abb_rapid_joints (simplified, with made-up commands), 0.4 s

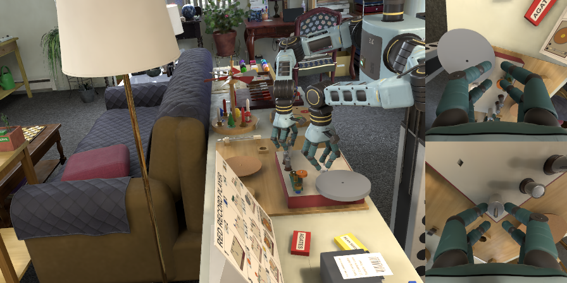R joints 77 21 -100 99 -105 78 -147, 406 -23 104, 0 -1 -100, 67 74 -1, 24, tips 18 -20 131, 19 20 131, -19 18 131, -19 -18 131. L joints 110 80 -124 134 -97 77 69, 340 277 179, -1 -2 -100, 96 27 -1, 14, tips 18 15 131, 19 -15 131, -19 -15 131, -19 14 131. Torso joints 753. Base. Camera 589 1355 772, 6 -91 -42, -100 -2 -10
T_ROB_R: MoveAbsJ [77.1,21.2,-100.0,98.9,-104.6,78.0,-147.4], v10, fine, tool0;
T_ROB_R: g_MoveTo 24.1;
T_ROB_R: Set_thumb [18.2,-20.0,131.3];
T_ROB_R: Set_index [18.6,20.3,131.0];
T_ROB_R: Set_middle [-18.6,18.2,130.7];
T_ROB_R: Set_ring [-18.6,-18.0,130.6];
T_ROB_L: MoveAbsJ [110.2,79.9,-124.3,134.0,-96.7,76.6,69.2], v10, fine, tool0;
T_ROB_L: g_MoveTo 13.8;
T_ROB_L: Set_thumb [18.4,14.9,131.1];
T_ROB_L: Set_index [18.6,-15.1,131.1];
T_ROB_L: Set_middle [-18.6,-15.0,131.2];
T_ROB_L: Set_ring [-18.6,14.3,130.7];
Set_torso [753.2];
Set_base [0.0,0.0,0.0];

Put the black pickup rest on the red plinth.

T_ROB_R: MoveAbsJ [75.0,23.0,-98.4,101.3,-106.8,79.0,-119.4], v30, fine, tool0;
T_ROB_R: g_MoveTo 6.5;
T_ROB_R: Set_thumb [18.2,-6.6,126.1];
T_ROB_R: Set_index [18.6,1.2,123.6];
T_ROB_R: Set_middle [-18.6,0.4,123.4];
T_ROB_R: Set_ring [-18.6,-0.8,123.3];
T_ROB_L: MoveAbsJ [110.2,79.8,-124.3,133.9,-96.6,76.6,69.2], v10, fine, tool0;
T_ROB_L: g_MoveTo 13.7;
T_ROB_L: Set_thumb [18.4,15.2,131.2];
T_ROB_L: Set_index [18.6,-14.5,130.4];
T_ROB_L: Set_middle [-18.6,-14.1,130.6];
